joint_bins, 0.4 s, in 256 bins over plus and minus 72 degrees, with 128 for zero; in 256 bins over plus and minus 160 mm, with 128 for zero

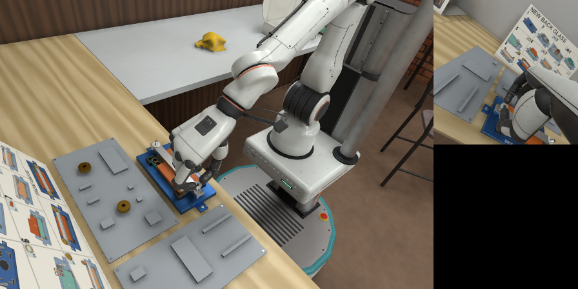R joints -5 -16 133 -16 27 6, 530 49 57, 5 0 -100, 100 -1 5, 3, tips 24 48 155, 26 82 156, 10 63 91, -14 60 82, -31 58 74. Torso joints 323. Base. Camera 837 396 616, -53 -52 -67, -77 63 12

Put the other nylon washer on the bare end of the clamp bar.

128 130 131 127 123 132 0 128 128 128 128 128 128 128 128 128 128 128 128 128 128 128 128 128 128 128
